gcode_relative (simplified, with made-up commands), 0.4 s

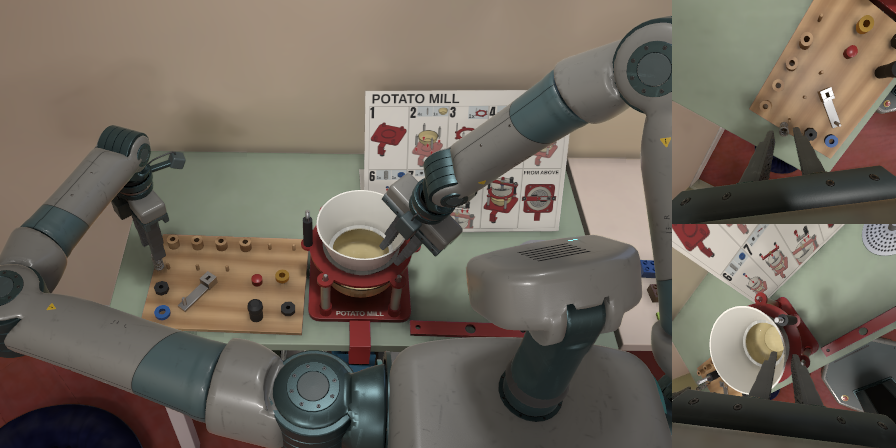R 462 121 171, 22 24 -95, -65 -69 -32, 26. L 525 585 77, 0 0 -100, -76 -65 0, 34. Base. Camera -299 214 1131, 65 1 -76, 3 -100 1

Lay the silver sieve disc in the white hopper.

T1 G91 G1 X-5.0 Y-10.3 Z25.7
